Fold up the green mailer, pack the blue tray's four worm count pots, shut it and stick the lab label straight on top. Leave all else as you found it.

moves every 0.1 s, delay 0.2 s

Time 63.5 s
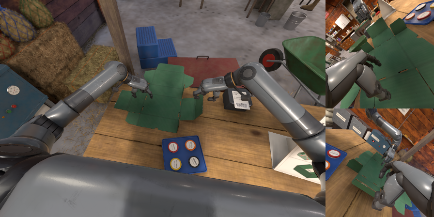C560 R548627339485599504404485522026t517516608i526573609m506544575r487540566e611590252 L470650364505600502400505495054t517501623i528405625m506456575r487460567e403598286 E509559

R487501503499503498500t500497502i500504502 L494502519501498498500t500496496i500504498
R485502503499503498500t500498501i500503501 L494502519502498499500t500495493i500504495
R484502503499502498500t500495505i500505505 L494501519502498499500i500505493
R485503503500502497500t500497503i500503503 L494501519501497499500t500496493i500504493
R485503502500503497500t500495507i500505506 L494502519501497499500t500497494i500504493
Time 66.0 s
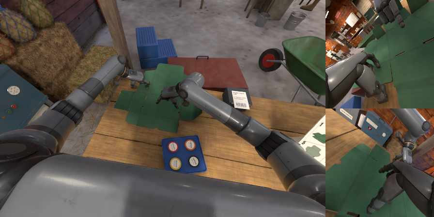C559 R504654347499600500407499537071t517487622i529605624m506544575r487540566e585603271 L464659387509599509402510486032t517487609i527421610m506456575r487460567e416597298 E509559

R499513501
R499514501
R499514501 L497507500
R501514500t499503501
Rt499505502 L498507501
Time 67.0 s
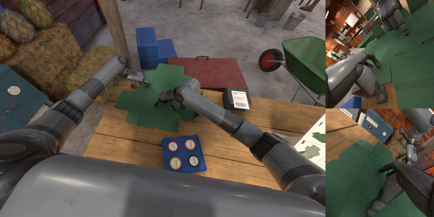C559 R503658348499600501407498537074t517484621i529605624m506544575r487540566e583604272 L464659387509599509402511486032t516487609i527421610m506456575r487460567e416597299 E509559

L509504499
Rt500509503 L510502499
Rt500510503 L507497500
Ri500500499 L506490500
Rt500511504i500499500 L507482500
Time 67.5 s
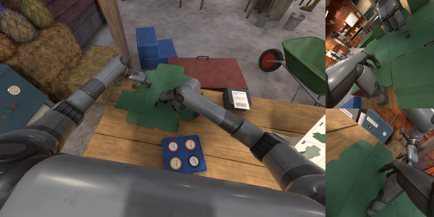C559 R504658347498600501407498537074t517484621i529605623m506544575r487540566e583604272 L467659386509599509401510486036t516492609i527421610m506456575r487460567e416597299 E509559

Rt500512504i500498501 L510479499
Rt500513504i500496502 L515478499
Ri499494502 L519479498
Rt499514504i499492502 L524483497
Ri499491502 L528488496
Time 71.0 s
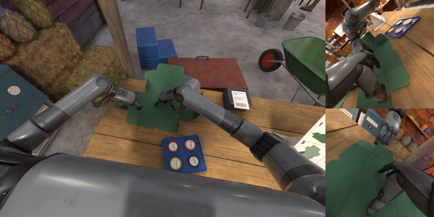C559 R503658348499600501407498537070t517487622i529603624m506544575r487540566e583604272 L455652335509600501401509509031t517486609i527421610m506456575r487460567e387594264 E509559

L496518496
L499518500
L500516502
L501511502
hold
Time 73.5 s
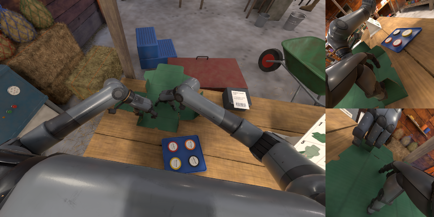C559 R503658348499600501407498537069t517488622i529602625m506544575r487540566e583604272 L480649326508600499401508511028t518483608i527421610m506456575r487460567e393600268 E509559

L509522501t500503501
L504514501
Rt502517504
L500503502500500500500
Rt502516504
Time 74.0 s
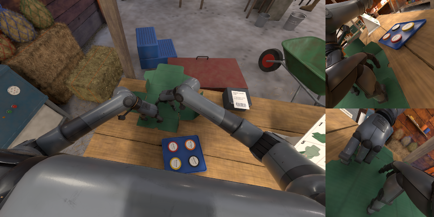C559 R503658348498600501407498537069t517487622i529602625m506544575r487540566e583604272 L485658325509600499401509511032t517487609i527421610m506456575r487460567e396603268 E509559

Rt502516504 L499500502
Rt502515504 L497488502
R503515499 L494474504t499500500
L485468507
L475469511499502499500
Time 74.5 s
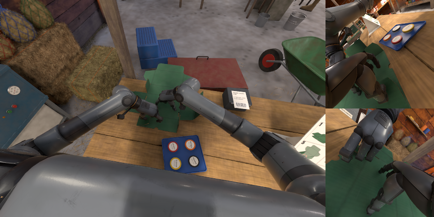C559 R503658348498600501407498537069t517487622i529602625m506544575r487540566e583604272 L483650326509600500401509511032t517487609i527421610m506456575r487460567e394602268 E509559

L465475515499504499500t500499500
L458481520499505499500
L454487524499505499500
Rt501514503 L454491528500504499500
L459501532
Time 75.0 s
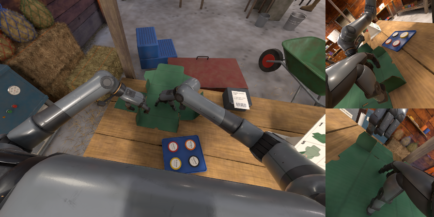C559 R503658348498600501407498537069t517487622i529602625m506544575r487540566e583604272 L464639333510599499402510518031t517486609i527421610m506456575r487460567e387592269 E509559

L464512537499501500500
L467518539
L467520539499499501500
L470521536500494501500
Rt502513503 L474522531500489501500
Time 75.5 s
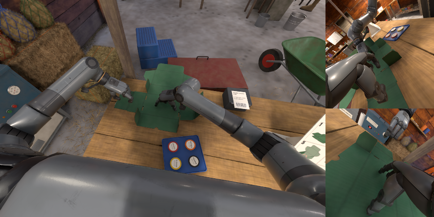C559 R503658348498600501407498537069t517487621i529602625m506544575r487540566e583604272 L444643352511599498402511519031t517486609i527421610m506456575r487460567e390591278 E509559

L480524524500486501500
L486524519500487501500
L491522512500492501500
Rt501512503 L497519506
L500519503
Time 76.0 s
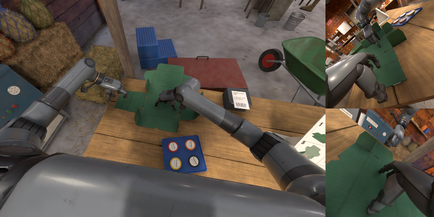C559 R503658348498600501407498537069t517487621i529602625m506544575r487540566e583604272 L435655363511599499401511500031t517486609i527421610m506456575r487460567e395594282 E509559

L500517502
L500511502
hold
L501505501500500500500
Lt500501501
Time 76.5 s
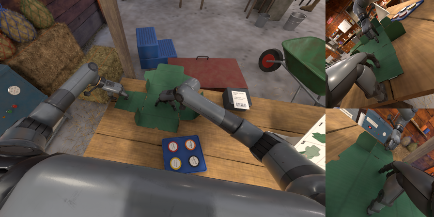C559 R503658348498600501407498537069t517486621i529601625m506544575r487540566e583604272 L434660364510599500401510499030t517486608i527421610m506456575r487460567e397595283 E509559

Rt502511503
hold
Lt500502501
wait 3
Rt502511503 Lt500501502
hold
Rt502510503 L503505501
L506505500
L509505500
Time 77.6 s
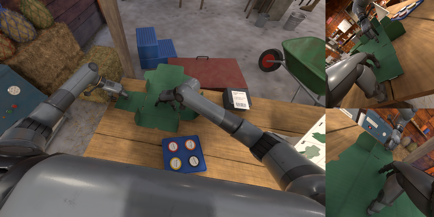C559 R503658348498600502407498537070t517486621i529601625m506544575r487540566e583604272 L435660364510600501400510499031t517487609i527421610m506456575r487460567e396595283 E509559

L510505500
L510504500
Rt501509502 L510504499
L510501499
L508495500t501498500
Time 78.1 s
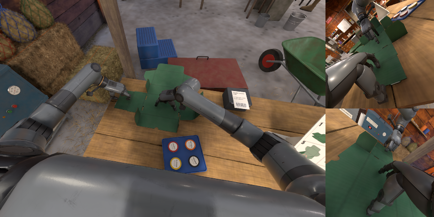C559 R503658348498600502407497537070t517485621i529601625m506544575r487540566e584604272 L439659363509600501400509499034t516490610i527421610m506456575r487460567e397596282 E509559

R503515499499500499500 L508489500t502496499
L509484500t502494498
Rt501509502 L512481499
Rt501508502 L516479499t502492497
L520480498t502492496
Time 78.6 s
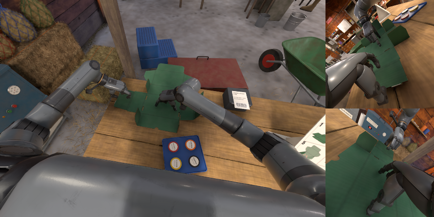C559 R504658348498600502407497537070t517486621i529601625m506544575r487540566e584604272 L441651363509600501400509499036t516491612i527421610m506456575r487460567e395594281 E509559

L525482497t502491495
L529487496t502491496e498498500
L531493496
L530499496
L529502497t500499500
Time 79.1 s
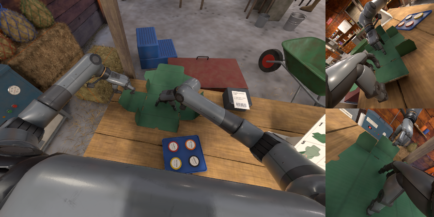C559 R503658348498600502407497537070t517486621i529601625m506544575r487540566e583604272 L451642361509600501400509499027t519482607i527421610m506456575r487460567e393592282 E509559

Rt501507501 L526505497t499501501
L522507498500499499500
R503515499 L509500500t499503502
Rt501506501 L492489504t499503502
L476487506499500497500t499503502
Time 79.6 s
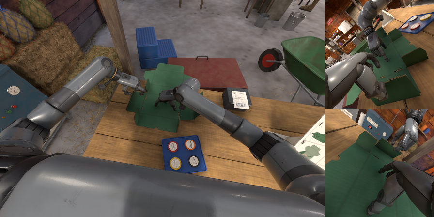C559 R503658348498600501407498537070t517486621i529601625m506544575r487540566e583604272 L461641359510600501401510498028t518484608i527421610m506456575r487460567e395594282 E509559

Rt501507502 L465494506499500494500
L461506506500500492500
L462517505500500490500t500500499i500501499
L470524503500500490500t500499500i500502500m500500499
Rt501507502 L479525503500500490500t500500499i500501499m500500499
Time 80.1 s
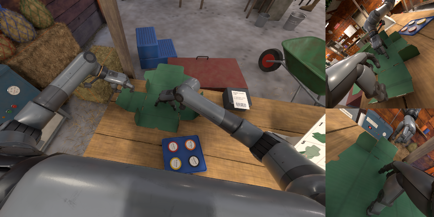C559 R503658348498600502407497537070t517485621i528600625m506544575r487540566e583604272 L443642361523597501403523498030t517486609i527422610m506456575r487460567e392593278 E509559

R504515499 L492523502500500491500t500499500i500501500m500500499
Rt501507501 L503520501500500491500t500493499i499507498m500500499r500500498
R504515499 L506513500500500494500t500500499i500501500r500500499
L503506501t500499499i500503499m500500501r500500501
Li500499501r500500501
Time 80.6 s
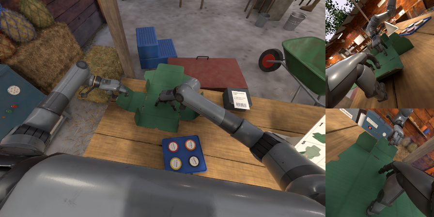C559 R503658348498600501407498536070t517485620i529601625m506544575r487540566e583604272 L441651360538593501407538499025t517482608i526426609m506456574r487460566e396598278 E509559

L500501502499500500500i500501500
Lt500495500i500505500
hold
Li500505500
Lt500497500i500505500
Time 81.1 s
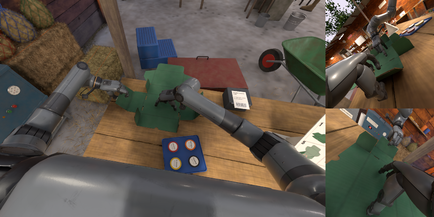C559 R503658348498600501407498536070t517486620i529601625m506544575r487540566e583604272 L441651360538593501407538499019t518479608i526430609m506456575r487460567e396598278 E509559

Li500505500
Lt500498500i500505500
Rt500506501 Lt500497500i500505500
Lt500496500i500505500
Lt500496500i500505500
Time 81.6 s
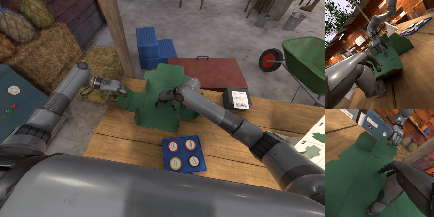C559 R503658348498600501407498536070t517486620i529601625m506544575r487540566e583604272 L441651360538593501407538499013t518476608i525437609m506456575r487460567e396598278 E509559

Rt500507502 Lt500496500i500505500
Lt500496500i500505500
Lt500496500i500505500
Lt500496500i500505500
Lt500496500i500505500
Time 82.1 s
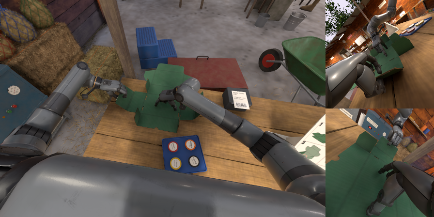C559 R503658348498600501407497537071t517485620i529601625m506544575r487540566e583604272 L441651360538593501407538499003t518470608i525444609m506456575r487460567e396598278 E509559

Lt500496500
Lt500495500
Lt500496497i500504497m500500499
Lt501489494i499511493m500500497r500500497
Lt503483489i499517487
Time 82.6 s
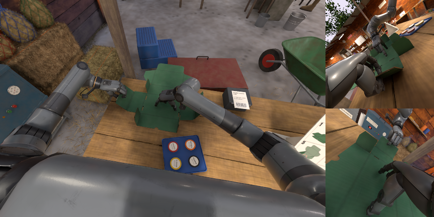C559 R503658348498600501407498537070t517485621i529601625m506544575r487540566e583604272 L441651360538593501407538499000t517466608i524448609m506456574r487460567e396598278 E509559

Lt503482490i499517487m500500497r500500497
Lt503481490i498518487m500500497r500500497
Lm500500497r500500497
Lm500500497r500500497
Li499518486m500500497r500500497
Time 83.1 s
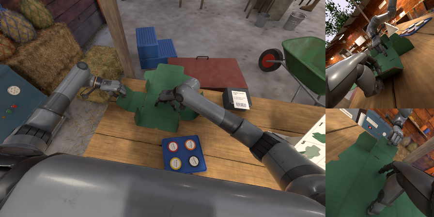C559 R503658348498600501407498537070t517486621i529601625m506544575r487540566e583604272 L442651360538592501408538499000t517465608i524449609m506455570r487460561e396598278 E509559

hold
Lt504481489m500500497r500499497
hold
Lm500500497
Lm500500497r500499499
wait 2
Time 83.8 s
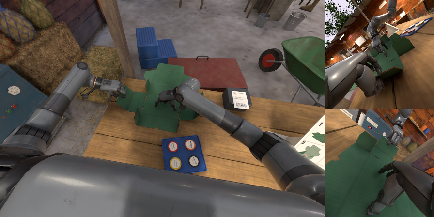C559 R503658348498600501407498537070t517486621i529601625m506544575r487540566e583604272 L442651360538592501408538499000t517465608i524449609m506455565r487459557e396598278 E509559

hold
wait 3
L504494502500503506500
L510485501500506512500
L514481500500506514500
L516482499500506514500
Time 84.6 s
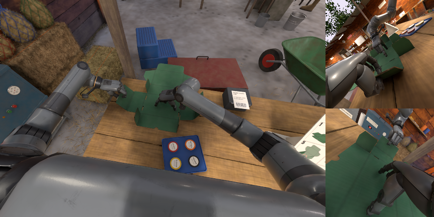C559 R503658348498600501407498537070t517486621i529601625m506544575r487540566e583604272 L444647360531595499405531503000t518464607i524449609m506455564r487458557e395596279 E509559

L518483499501505514500t503484491i499518485r500499500
L520483499501504514500
L522484498501503514500
L523485498501502514500
L524487498500501513500e502490514
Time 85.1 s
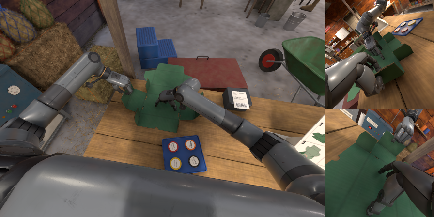C559 R503658348498600501407498537070t517486621i529601625m506544575r487540566e583604272 L452639358508600500401508510000t518464607i524450609m506455563r486457557e393591283 E509559

L524489498500501511500
L524491498500501510500
L522493499500500508500t502486493i499513489
Rt500507502 L514497500499500504500t501495498i500505497
L506501502499501501500t500501500i500499500
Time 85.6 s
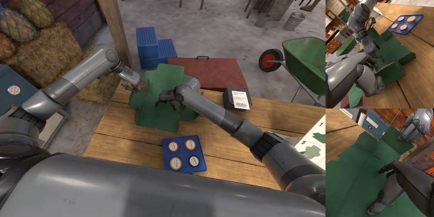C559 R503658348498600502407498537070t517486621i529601625m506544575r487540566e583604272 L463632356485599503402485511000t517465607i524451609m506455563r486457557e396587290 E509559

Lt500501500i500499500
Rt500507501 Lt500502500i500498500
Lt500502500i500498500
Lt500506501i501493500m500500502r500501501
Lt500507501i501491499m500501506r500501505
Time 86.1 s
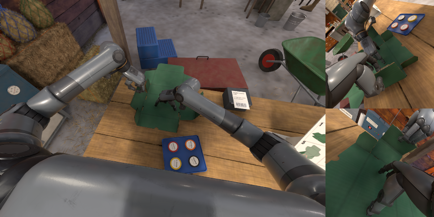C559 R503658348498600501407498537070t517485621i529601625m506544575r487540566e583604272 L465631356483598503402482511000t517467608i524449610m506455563r486457557e397587291 E509559

Lm500500506r500503507
Lt500503499m500500506r500502507
R503515499 Li500499500m500500505r500501505
L499502502t500499499m500501505r500500503
Lt500498499
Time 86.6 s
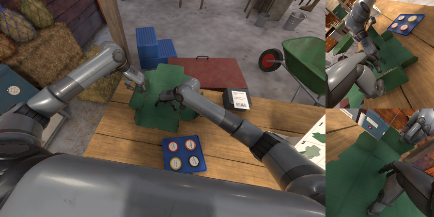C559 R503658348498600501407498537070t517486621i529601625m506544575r487540566e583604272 L465631355483598503402483511011t517475608i525439609m506456571r487460564e397587291 E509559

L500501502t500498499r500500501
Lt500498499
hold
hold
L500502503t500499500
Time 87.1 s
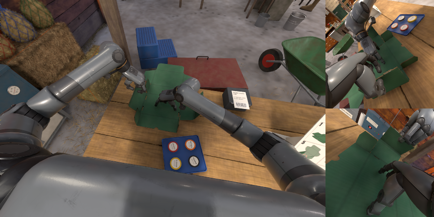C559 R503658348498600501407498537070t517486620i529601625m506544575r487540566e583604272 L465631355483598502402483511008t517473607i525439609m506457575r487460566e396587291 E509559

L501503505
Lt500499501
hold
hold
hold
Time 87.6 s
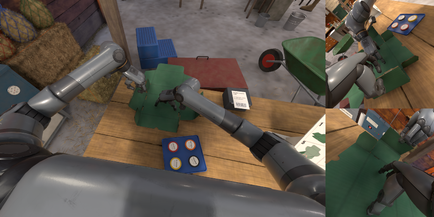C559 R503658348498600501407498537070t517486620i529601625m506544575r487540566e583604272 L465631356483598503402483511007t517472608i525439609m506457575r487460566e397587291 E509559

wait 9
Lt500500499
hold
hold
hold
hold
hold
hold
Lt499500500
Lt499500501
hold
hold
hold
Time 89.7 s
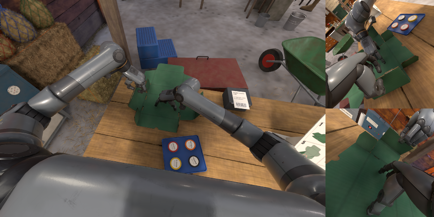C559 R503658348498600501407498537070t517486620i529601625m506544575r487540566e583604272 L465631356483598503402483511008t517472608i525439609m506457575r487460566e397588291 E509559

Lt500499500
hold
Lt501499499
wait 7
Lt500501500
hold
hold
hold
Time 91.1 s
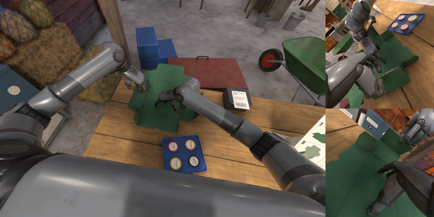C559 R503658348498600501407498537070t517486620i529601625m506544575r487540566e583604272 L465631356483598503402483511008t517472608i525439609m506457575r487460566e397588291 E509559

hold
Lt500499500
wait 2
L490505504499500495500t500502500i500498500
L481508506498500490500t500505500i500495500
L476510507498499488500t500507500
L476508507499500488500t500507501i500496500
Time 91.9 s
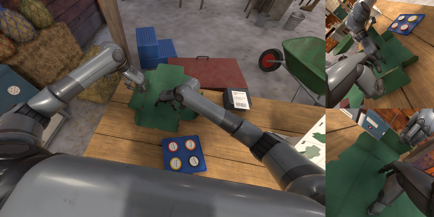C559 R503658348498600501407498537070t517486621i529601625m506544575r487540566e583604272 L462632356488599502401487512009t517473608i525438609m506457575r487460566e395588288 E509559

L477501507499501489500t500505500i500496500
L479493507498503490500t500504500i500495500
L480487507498504491500i500495500
L482484506499504493500i500496500
L490487497499501495500t500499500
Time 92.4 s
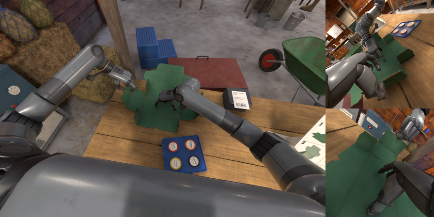C559 R503658348498600501407498537070t517486620i529601625m506544575r487540566e583604272 L451632359509600499401509514022t517482608i526431609m506457575r487460566e392588285 E509559

L500495486500498498500t500497500
L512506473501494502500i500502499
L522514463502491504500i500501500
R504515499t501506501 L526517457502489505500t500498500i500502500
L527517457502489506500t501495499i500504499m500500498r500500498
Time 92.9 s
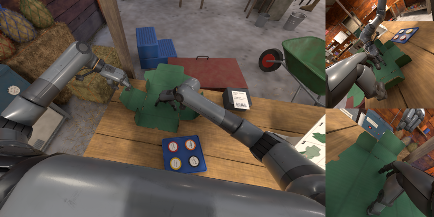C559 R503658348498600501407498537070t517486620i529601625m506544575r487540566e583604272 L452630348511599502401511509021t517480608i526429608m506457575r487460566e386588273 E509559

L526517460503489505500t500499500i500501500m500499500r500500501
Rt501506502 L524517465503490504500t500499500m500500501r500500501
L516517476501494503500i500498501r500500501
L508518489500497501500t500499500i500500501
Rt501507502 L504519497
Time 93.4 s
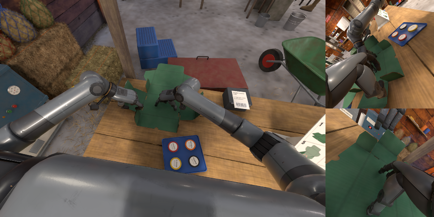C559 R503658348498600501407498537070t517485620i529601625m506544575r487540566e583604272 L463638328502600507400503492018t517478608i526431609m506456575r487460567e381588258 E509559

L502519501500500500500
L500518502t500499500
L500517502
Rt500506501 L500511502
hold
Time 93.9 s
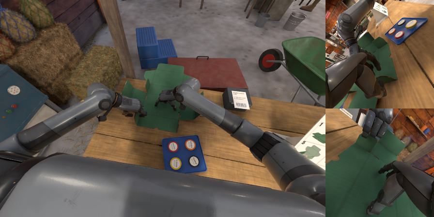C559 R503658348498600501407498536070t517486621i529601625m506544575r487540566e583604272 L465647326502600508401502490016t518477608i526431609m506457575r487460567e383591256 E509559

L500501502
Lt500498500i500503500
Lt500496500i500506500
Lt500496500
Lt500497500i500506500
